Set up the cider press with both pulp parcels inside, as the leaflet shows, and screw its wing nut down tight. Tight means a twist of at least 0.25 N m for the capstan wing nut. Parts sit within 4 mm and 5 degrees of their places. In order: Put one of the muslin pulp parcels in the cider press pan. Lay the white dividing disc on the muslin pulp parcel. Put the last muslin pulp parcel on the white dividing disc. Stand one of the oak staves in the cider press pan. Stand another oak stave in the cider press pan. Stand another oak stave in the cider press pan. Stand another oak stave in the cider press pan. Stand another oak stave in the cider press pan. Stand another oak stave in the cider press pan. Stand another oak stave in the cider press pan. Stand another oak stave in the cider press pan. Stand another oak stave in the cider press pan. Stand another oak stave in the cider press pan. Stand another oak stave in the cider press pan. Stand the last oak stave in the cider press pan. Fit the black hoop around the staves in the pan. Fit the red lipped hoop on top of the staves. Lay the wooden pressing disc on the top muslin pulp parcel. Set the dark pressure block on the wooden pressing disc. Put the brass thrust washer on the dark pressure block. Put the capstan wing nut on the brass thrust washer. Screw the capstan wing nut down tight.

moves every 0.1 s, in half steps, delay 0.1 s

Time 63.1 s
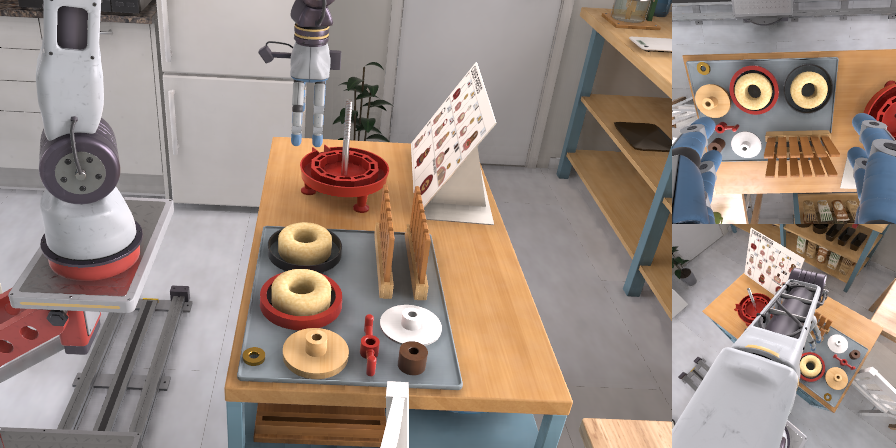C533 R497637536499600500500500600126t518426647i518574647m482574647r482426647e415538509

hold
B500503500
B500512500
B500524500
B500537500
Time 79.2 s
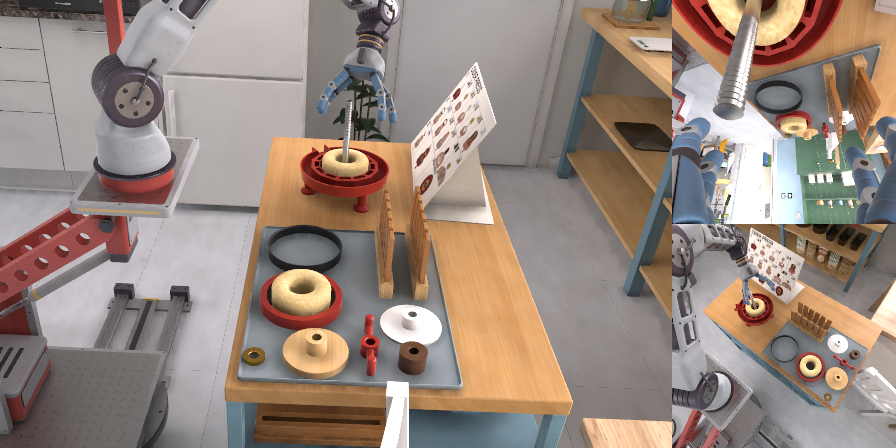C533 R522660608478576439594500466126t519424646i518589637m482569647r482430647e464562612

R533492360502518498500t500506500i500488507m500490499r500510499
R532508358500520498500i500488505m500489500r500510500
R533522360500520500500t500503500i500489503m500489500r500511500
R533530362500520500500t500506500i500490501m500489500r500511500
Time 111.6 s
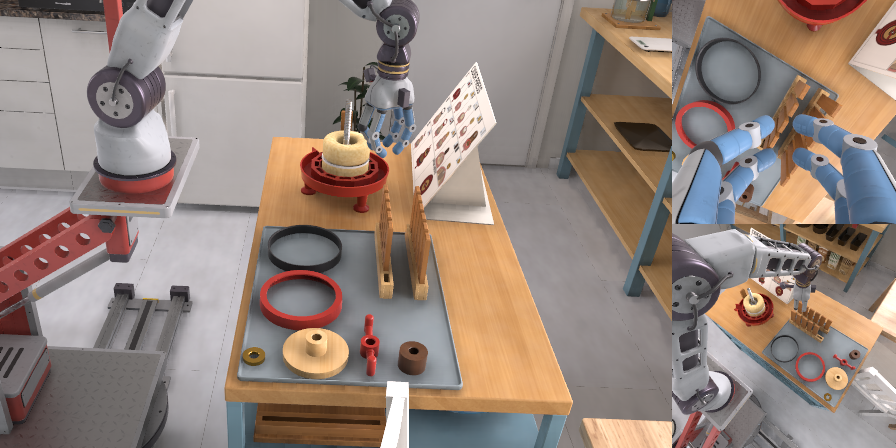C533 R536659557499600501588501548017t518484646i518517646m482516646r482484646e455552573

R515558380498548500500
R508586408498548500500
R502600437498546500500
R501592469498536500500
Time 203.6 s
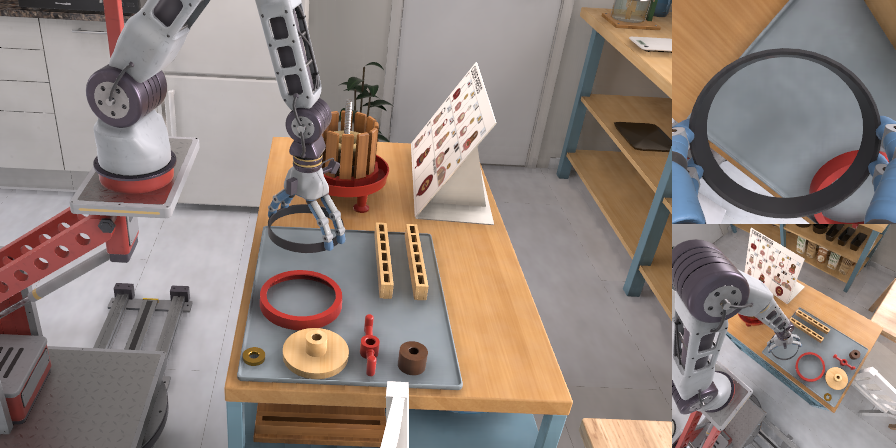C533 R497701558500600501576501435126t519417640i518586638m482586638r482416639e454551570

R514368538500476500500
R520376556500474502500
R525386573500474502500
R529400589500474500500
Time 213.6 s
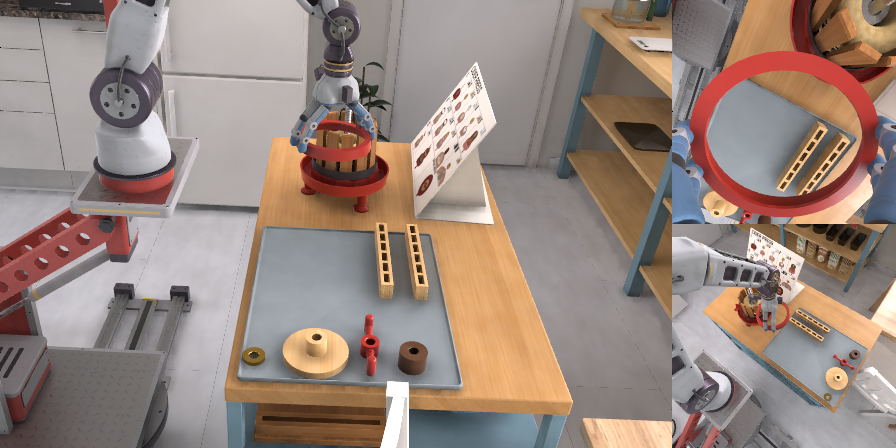C533 R510665585498600499588502547126t519417640i518584639m482584639r482416640e438544583

R526430623502524500500
R527438625502526500500t499535509m501448510r501557509
R526462623502530500500
R523500618502536500500
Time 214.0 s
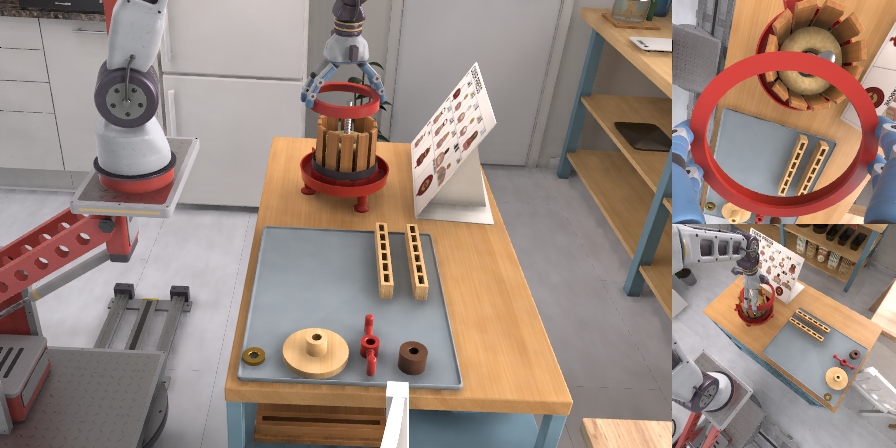C533 R516651612499600499596502528126t519417640i518584639m482584639r482416640e437543592

R521546599502536500500
R515586569502534500500
R508596537500528500500
R503582515500518500500
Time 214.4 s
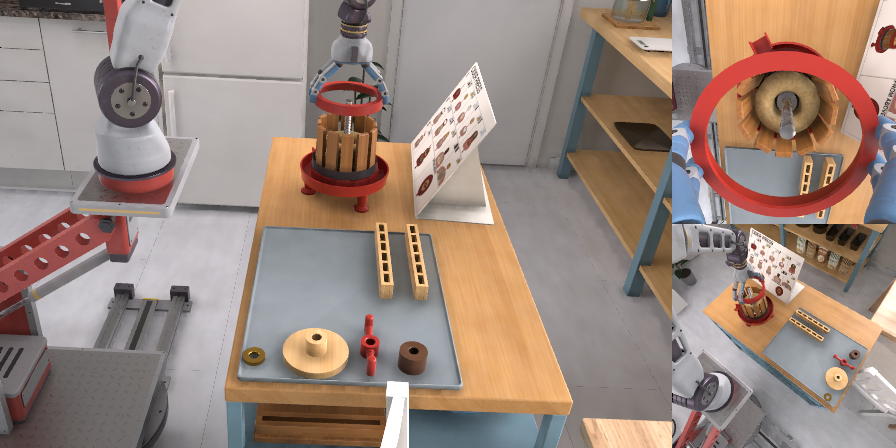C533 R519665628498600499600502504126t519417640i518584639m482584639r482416640e448549600

R499548504502510498500
R500522500
hold
hold
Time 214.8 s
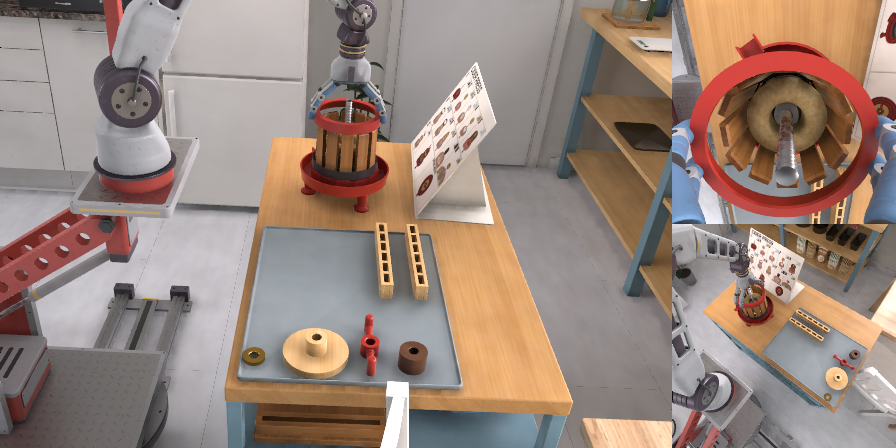C533 R519672628498600500600502500126t519417640i518584639m482584639r482416640e451551602

hold
Ri500444510m500445510
R500500500498500498500
R502502500
R502506502498500498500
R502510500
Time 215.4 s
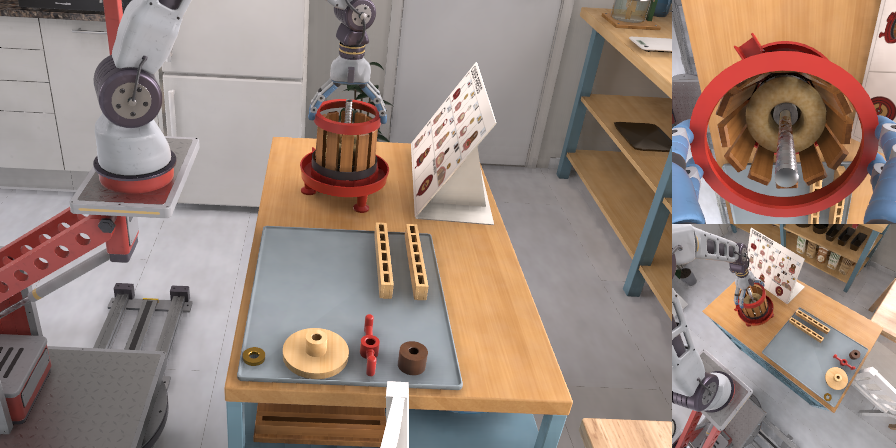C533 R519672628499600499600501500126t519417640i518584639m482584639r482416640e451551602

R498516500
R498520500
R500522500
R500518500
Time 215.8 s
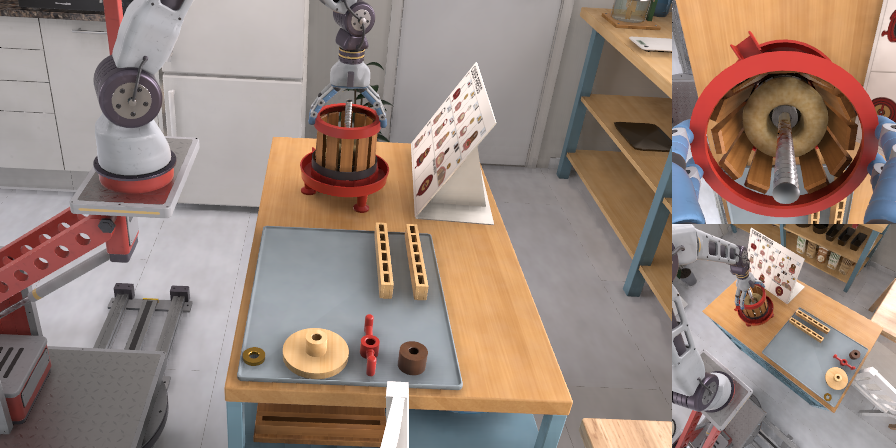C533 R519676628500600499600500500126t519417640i518584639m482584639r482416640e453552603

R500510500
hold
hold
hold
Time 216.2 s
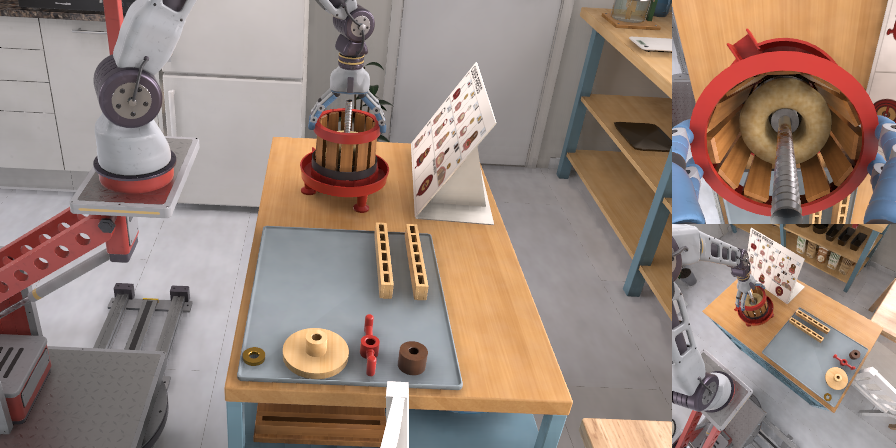C533 R519678628500600499600500500126t519417640i518584639m482584639r482416640e454553603

R500498500t500517506i500472509m500473509r500528509
Rt500501500i500500501m500500501r500500501
Rt500499500i500501500m500501500r500500501
Rr500501500
Rt500500499i500499500m500499500r500501500
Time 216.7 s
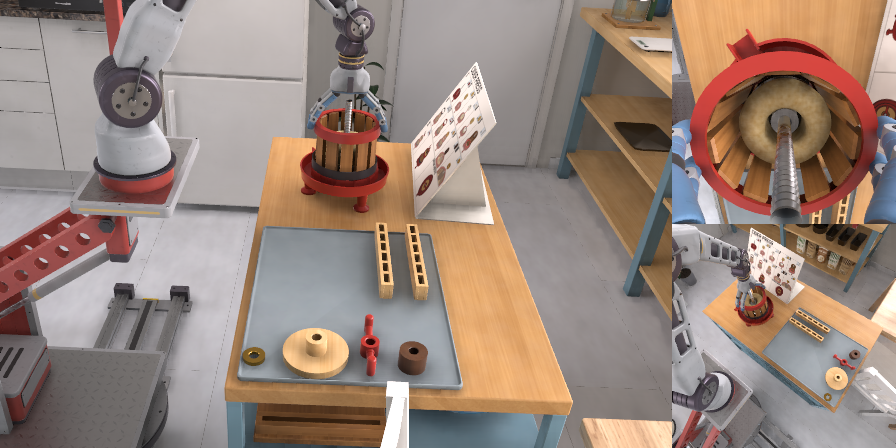C533 R519678628500600499600500500126t519414639i518587638m482587638r482413639e454553603

Rt500500499i500500499m500500499
Rt500496496i500504497m500504497r500496497
Rt500489491i500511493m500511493r500490493
Ri500513492m500514492r500487492
Rt500494496i500508495m500509495r500492495
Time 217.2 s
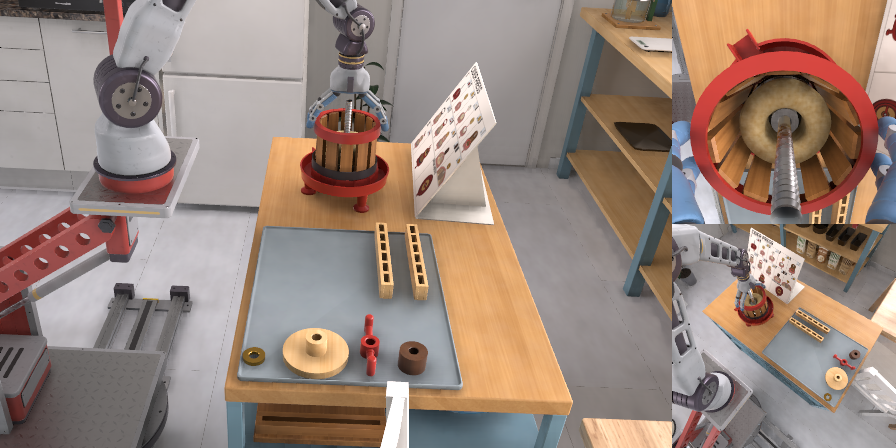C533 R519678628500600499600500500126t519407633i518594634m482594634r482407634e454552603

Ri500502499m500502499r500498499
Ri500499501m500497502r500502501
Ri500498501m500496502
hold
R500498500
R500478500
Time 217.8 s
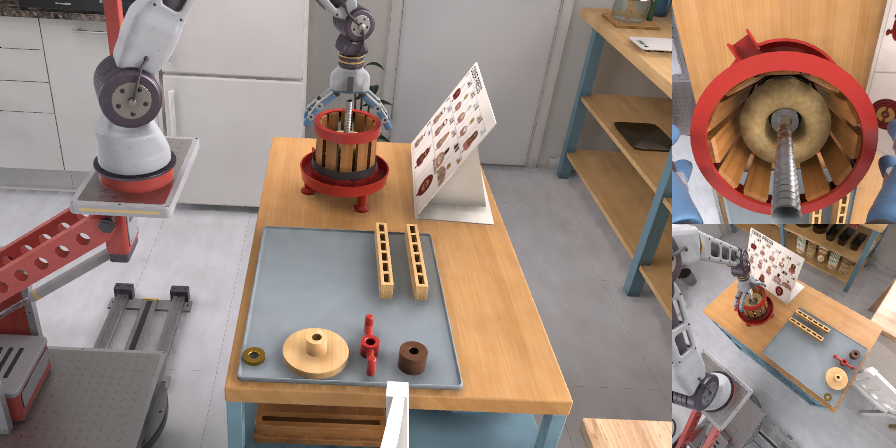C533 R519678628500600499600500500126t519404631i518596632m482596633r482404633e454552603

R500454498i500499501m500499501r500501501
R497438485t499503503i500495503m500495503r500505503
R496440464t499507506i500492505m500492505r500508505
R493466431t500510508i500489507m500489507r500511507
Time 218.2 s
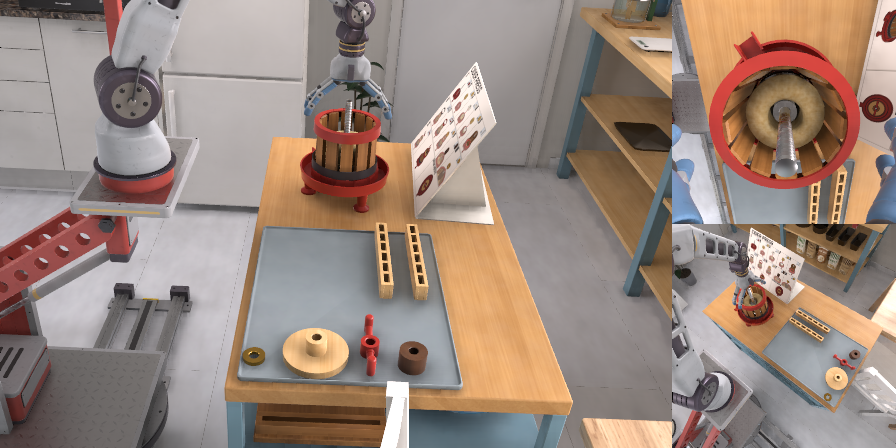C533 R519669627500600499600500500126t519405632i518594634m482593634r482407634e449550601

R491498402t500511508i500489507m500489507r500511507
R489522383t500511508i500489508m500489508r500511508
R488528378t500510507i500489507m500489507r500511507
R489530377t500509505i500489505m500489505r500511505
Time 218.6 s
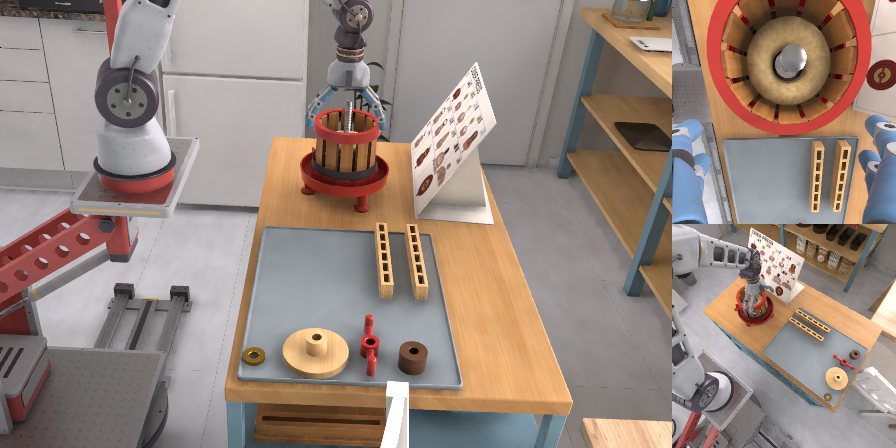C533 R517670604500600500600500500126t518420644i518580644m482580644r482420644e445547591

R487528376t500509503i500488503m500489503r500511503
R487528376t500508501i500489501m500489501r500511501
R489528377t500506500i500490500m500489500r500510500
R489528377t500504500i500490500m500489500r500510500
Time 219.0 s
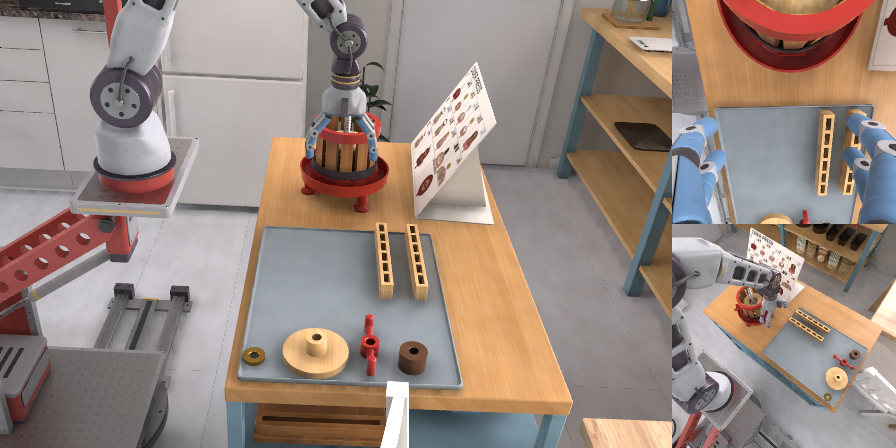C533 R514675579500600500600500500118t518431646i518565647m482565647r482435647e447547581

R486528378t500505500i500490500m500490500r500510500
R486530378t500507500i500490500m500490500r500511500
R489528377t500510500i500489500m500489500r500511500
R489528377t500510500i500489500m500488500r500511500
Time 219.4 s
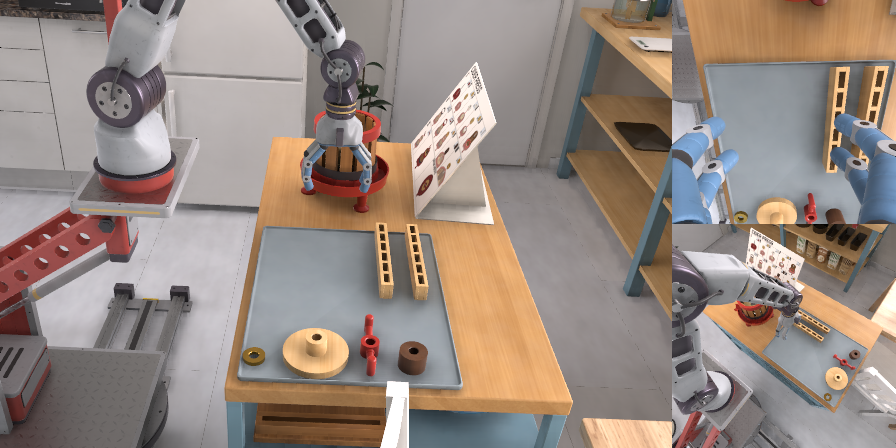C533 R512680557500600500600500500101t518438647i518555646m482554647r482446647e449548574

R489528377t500510500i500488500m500488500r500511500
R488528379t500509500i500488500m500488500r500512500
R489528377t500509500i500488500m500489500r500512500
R489528377t500509500i500488500m500488500r500512500
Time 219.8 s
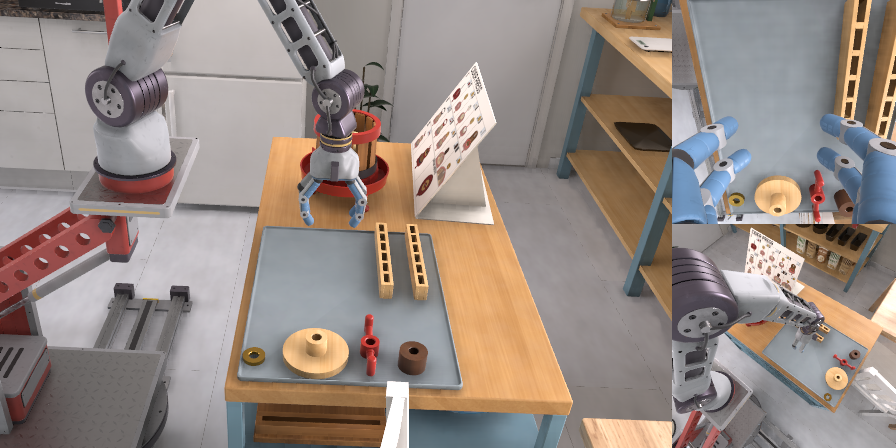C533 R509687529500600501600500500071t518451647i518539647m482538647r482461647e453554558

R489528377t500509500i500488500m500488500r500512500
R488528378t500509500i500495500m500495500r500505500
R488528378t500510500i500495500m500495500r500505500
R489528377t500511500i500497500r500503500
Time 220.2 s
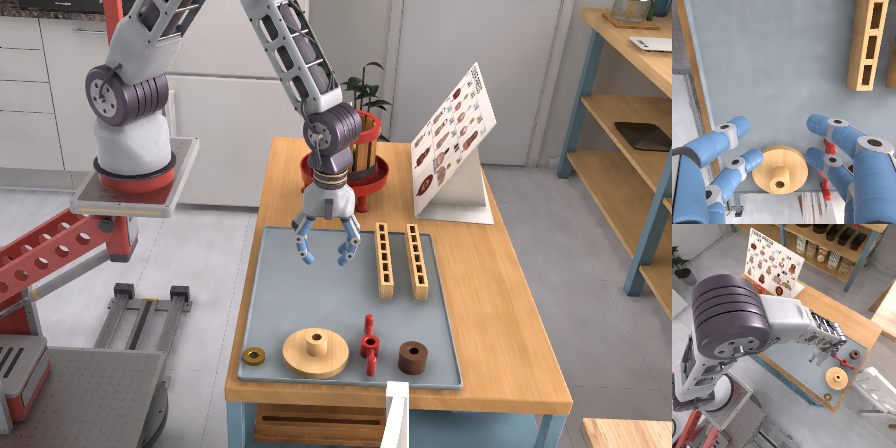C533 R507692505500600501600500500050t518463647i518529647m482529647r482471647e456561543

R489528377t500507500i500499500m500499500r500501500
R487534382t500507498i500488497m500488497r500513497
R490542391t500501500i500499500m500499500r500501500
R493550423t500503500m500501500
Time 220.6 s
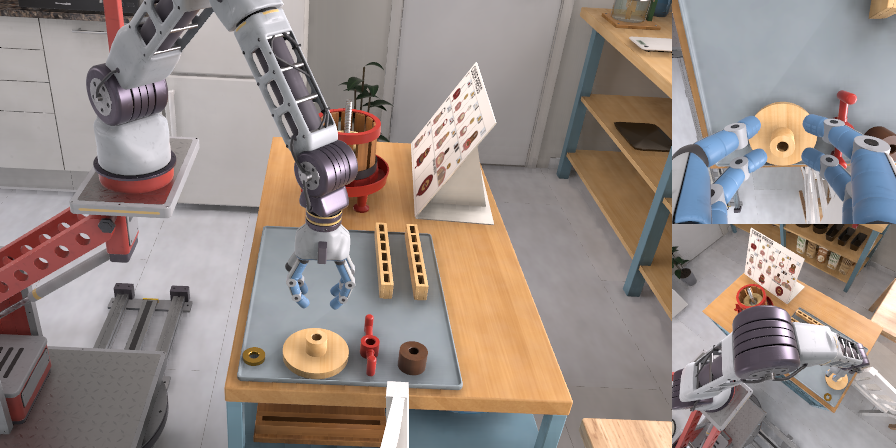C533 R505698483500600501600500500035t518472646i518523645m482522646r482477646e457568532

R497552458
R499536487
R498516498
hold
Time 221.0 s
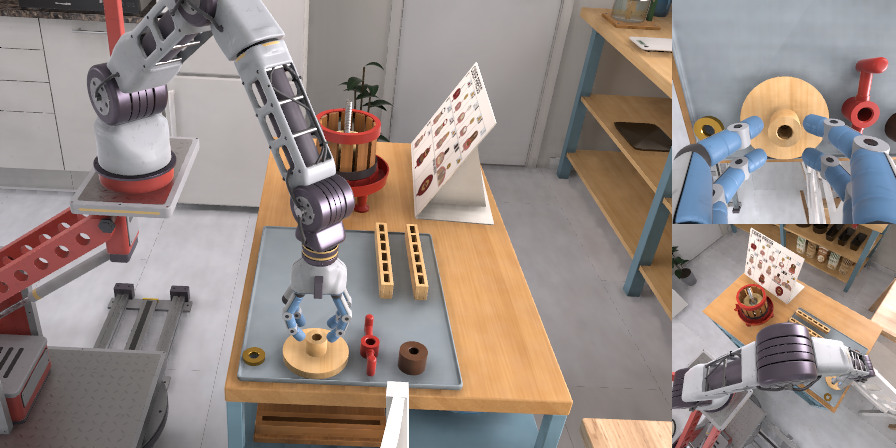C533 R504707475500600500600500500037t518473646i518526646m482526646r482474647e459576523

R500500500500500502500
hold
R502500500
R502504500
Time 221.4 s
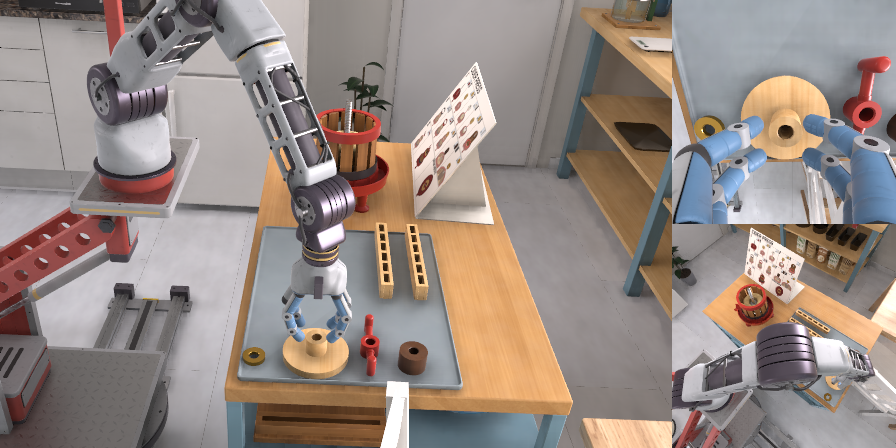C533 R504707475499600500600501500037t518474646i518526646m482526646r482474647e460576523

R500518500
R500530502t500502500i500497500m500498500r500503500
R500534502t500505500i500494500m500494500r500506500
R500528500t500508500i500491500m500491500r500510500
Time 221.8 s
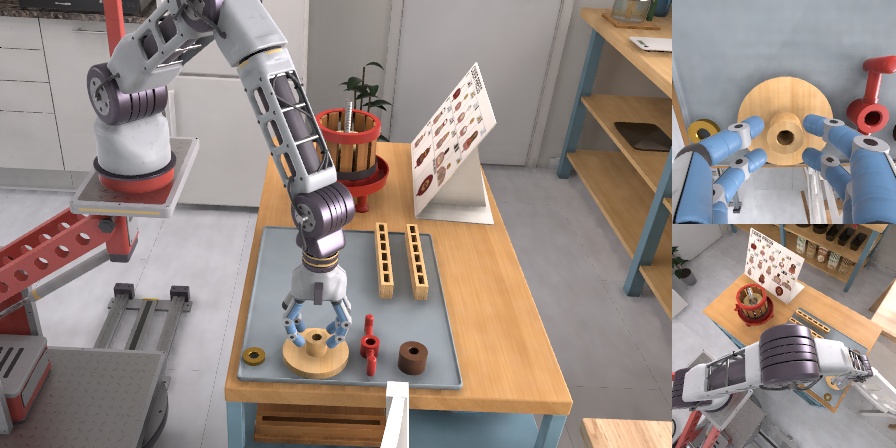C533 R504712476499600500600501500032t518476646i518524647m482524646r482476647e461579522

R500516498t500510500i500489500m500489500r500511500
Rt500509500i500495500m500496500r500505500
Rt500504500i500501500m500495500r500505500
Rt500508497i500485494m500486495r500515494
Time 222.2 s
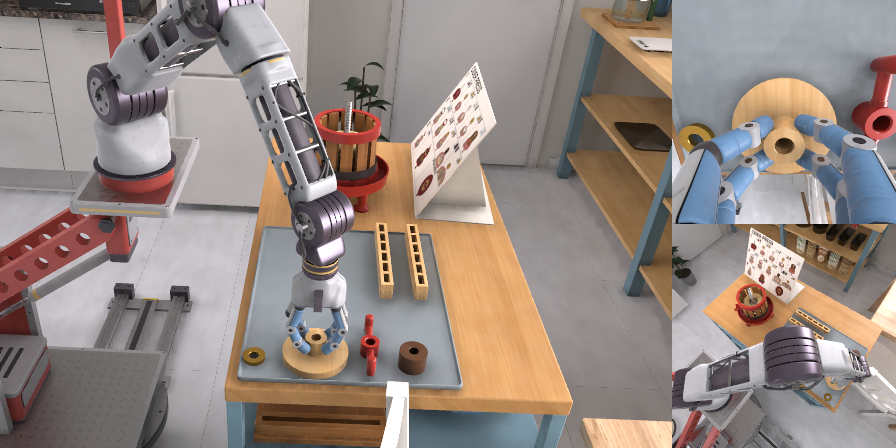C533 R504714475499600500600501500019t518483647i518518647m482517647r482483647e462580521

Rt500520489i500467482m500468483r500532482
R500494502t500527484i500458474m500460474r500540474
R500476500t499522488i500466481m500469482r500531482
R500452508i500467483m500477487r500525486
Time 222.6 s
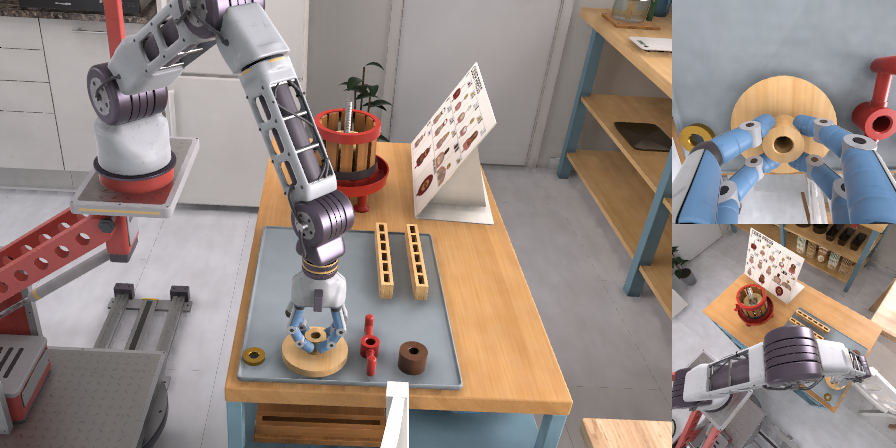C533 R504713476499600500600501500015t521485645i518516646m482508643r482491644e462580521

R502428527i500466482m500481489
R506416557t497523488
R510426594t497526486i500462478m500477487r500527484
R512440622t497529483i500459474m501473483r501531480
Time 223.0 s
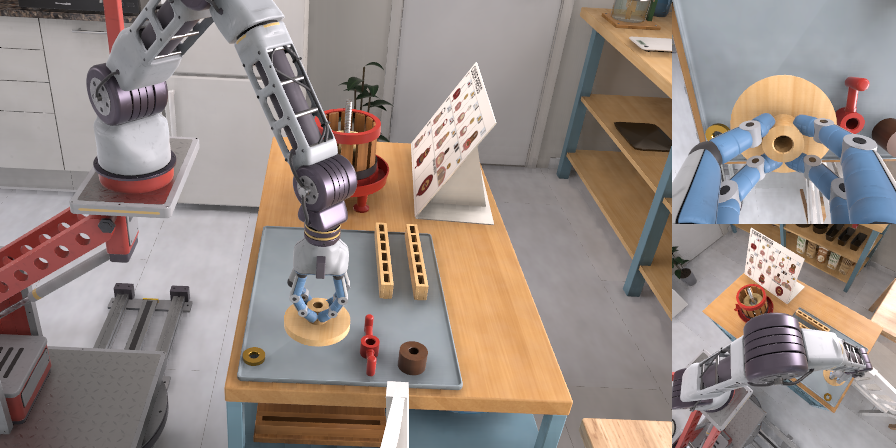C533 R505697486499600500600501500016t521485646i518517646m482507643r482492644e457568532

R513448636t497531481i501455469m501469479r501534476
R513448634i501455470m501469479r501534476
R515448636i501455470m501469479r501534476
R515448636i501455469m501470479r501534476
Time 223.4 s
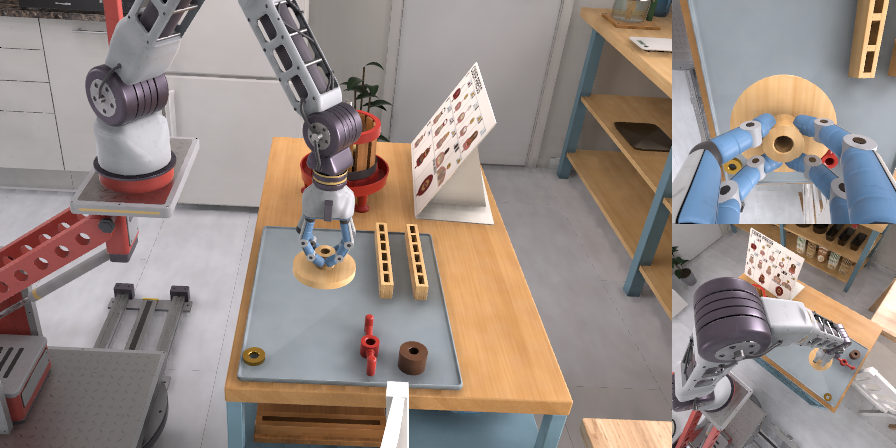C533 R508687513499600499600501500015t521485645i518517646m482507643r482492644e454556550

R513448636i501455470m501471480r501533477
R513448634
R513448634i501455469m501471481r501533477
R515448636i501455469m501472481r501532477
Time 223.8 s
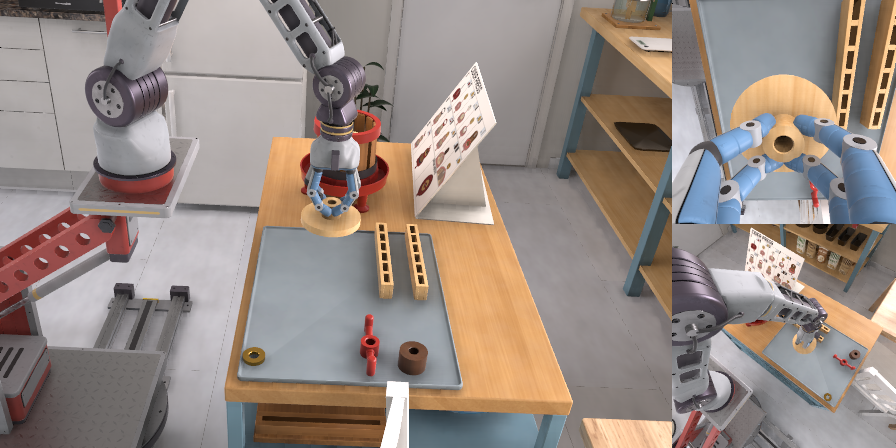C533 R510676540499600499600501500015t521485645i518517646m482506643r482493644e447549566

R515448636i501455469m501472481r501532477
R515448636i501455469m502472482r502532478
R513448634i502455469m502472482r502532478
R515448635i502455469m502472482r502532478
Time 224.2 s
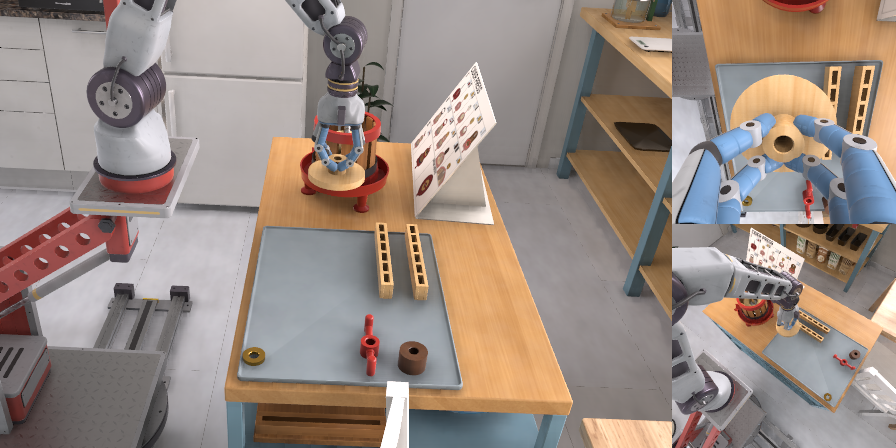C533 R512667564499600499600501500015t521485645i518517646m482506643r482493644e442545575

R515448636t496530481i502455469m502472482r502532478
R515448636i502455469m502472482r502532478
R515448636i502455469m502472482r502532478
R515448636t496531481i502455468m502472482r502532478
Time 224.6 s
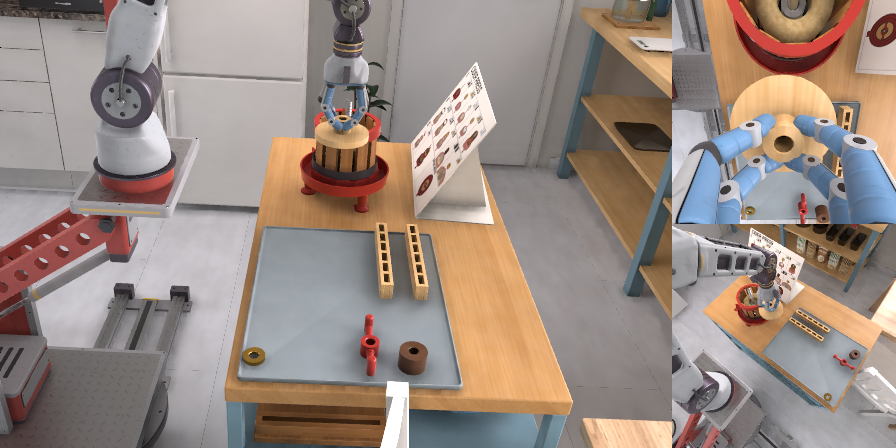C533 R515657591499600499600501500015t521485645i518517646m482506643r482493644e437543585

R515448636i502455468m502473482r502532478
R514452630i502455468m503473482r502532478
R515466618i502454468m503473482r503532478
R512486595i502454468m503473482r503532478
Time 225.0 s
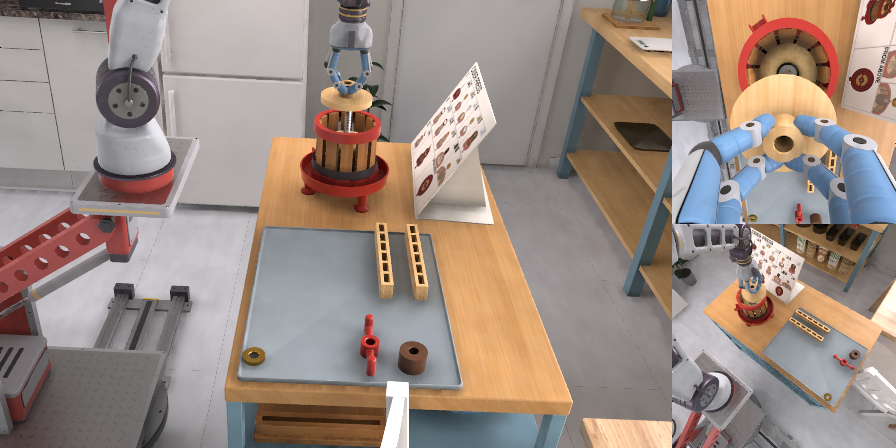C533 R518647620499600499600501500016t521485645i518517646m482506643r482493644e437544594

R507516559i502454468m503473483r503532479
R504530528i503454468m503473483r503532479
R502524509i503454468m503473483r503532479
Ri503454467m503473482r503531478
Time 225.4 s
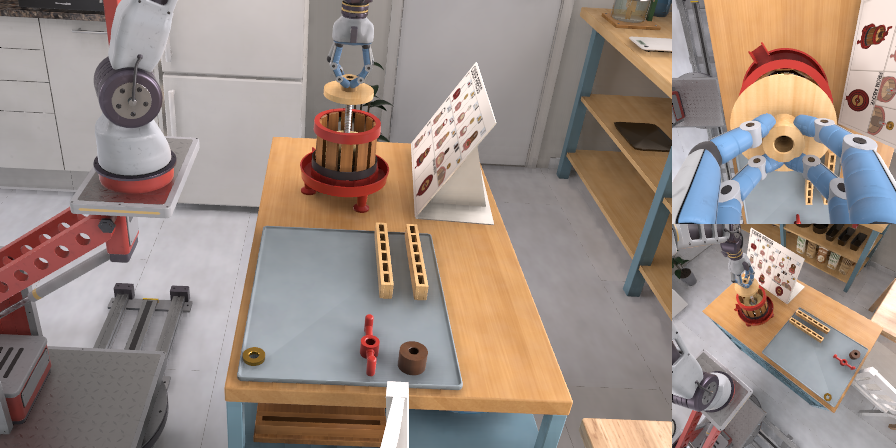C533 R519650628499600499600501500016t521485645i518517646m482506643r482493644e441546598

Ri503454468m503473483r503531479
Ri503454468m503473483r503531479
Rt497529483i500455471m500468475r500535473
R501500496498500498500
R502500492
R502502492498500498500
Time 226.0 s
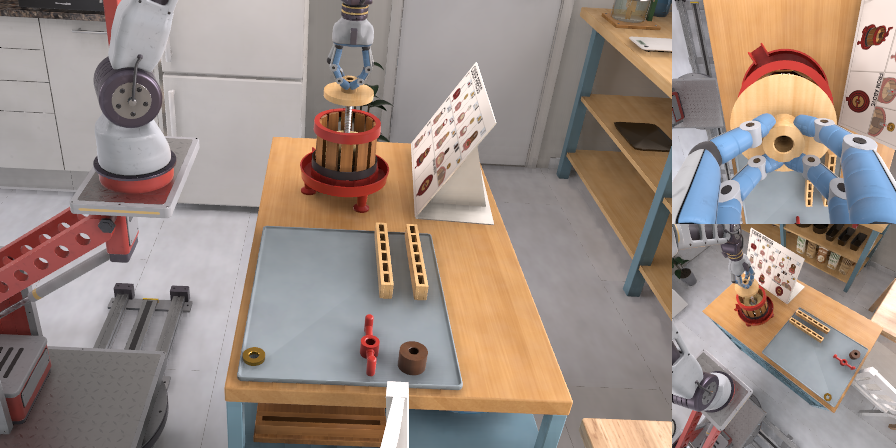C533 R519651628499600499600501500016t521485645i518517646m482506643r482493644e441546598

R503508497
R500512500
R500514500
R500512500
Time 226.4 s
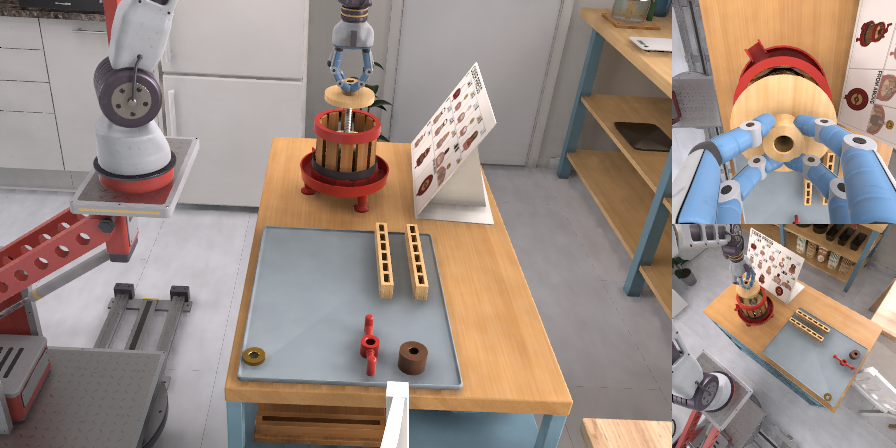C533 R519652627500600498600500500016t521485645i518517646m482506643r482493644e441546598

R500514500
R500528500
R500548500
R500570500
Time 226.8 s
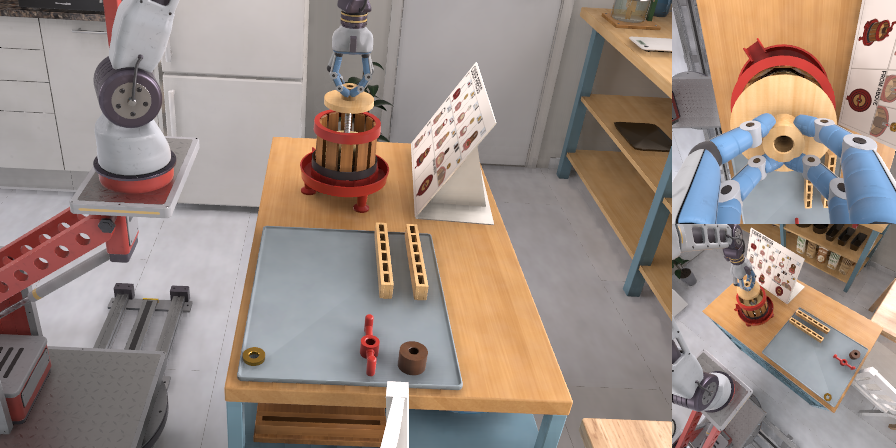C533 R519656627500600498600500500016t521485645i518517646m482506643r482493644e443546599

R500582500
R500582500
R500572500
R498548500
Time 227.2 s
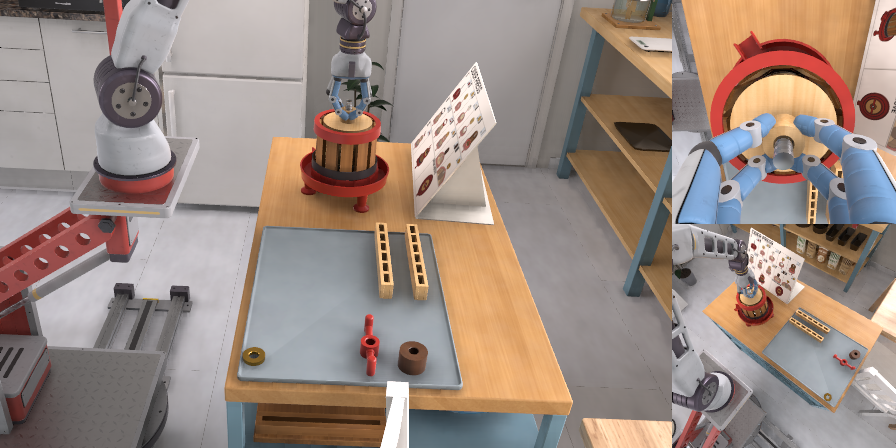C533 R519671627500600498600500500016t521485645i518517646m482506643r482493644e450550601

R500526500
R500510500
R500502500
hold
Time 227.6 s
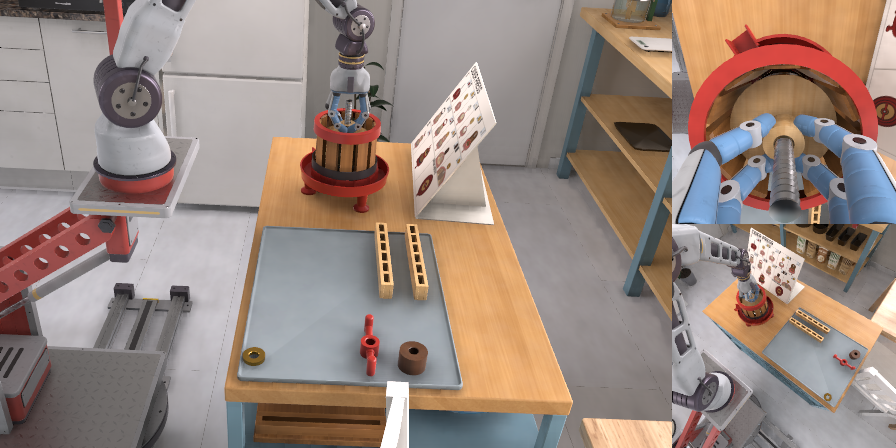C533 R519678627500600498600500500016t521485645i518517646m482506643r482493644e453552603

hold
Rt498519491i500470485m500479487r500523486
Rt500503498i500494498m500496498r500504498
Rt500499500i500500501m500501500r500499500
Ri500500501
R500500500t499500500i500499500m500501500r500499500
Rt499500500i500499499m500501500
Rt499497499i500502498m500504500r500496500
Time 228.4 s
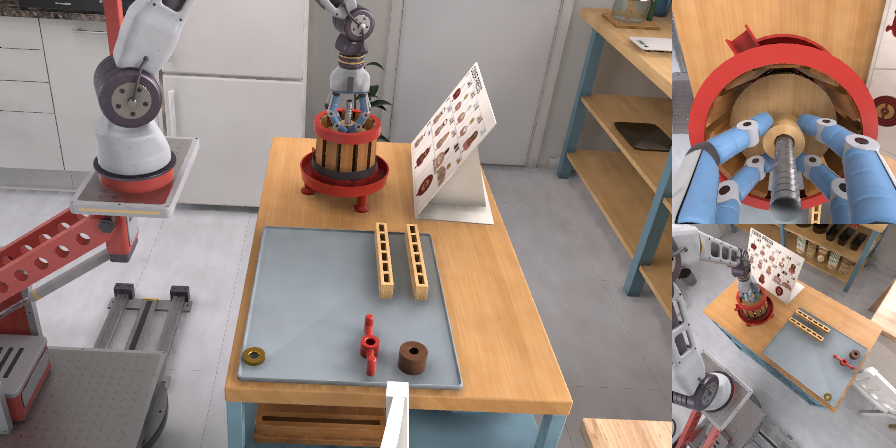C533 R519678627500600498600500500022t521482646i518520648m482508644r482491644e453552603

R500496500t498491500i500506498m500515501r500486501
R500480500t498488500i500508499m500521502r500480501
R500458500t498496501i500502500m500516503r500489502
R501424496498502500500t499498501i500502501m500507502r500494501
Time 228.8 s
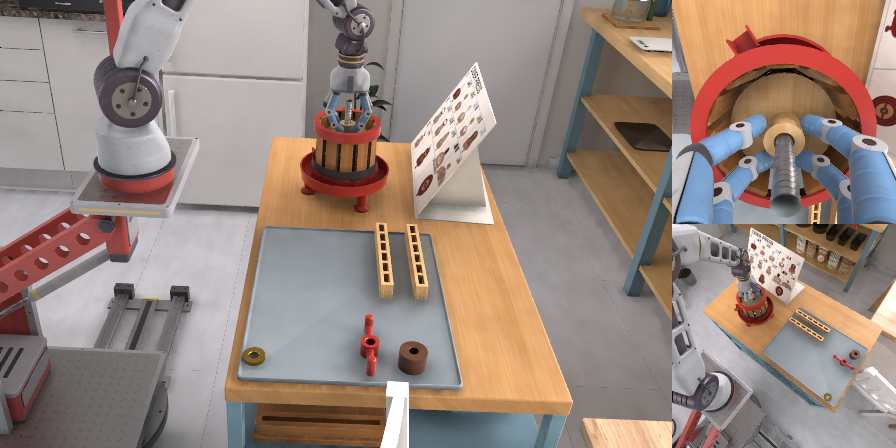C533 R519677627500600498600500500035t520474646i518525646m482519645r482480645e452552603

R502396492500504500500t499497501i500504501m500504501r500496501
R504372480500506500500t500492500i500508500m500506500r500492500
R506370462500506502500t500492500m500507500r500492500
R513382433500506502500t500496500r500494500
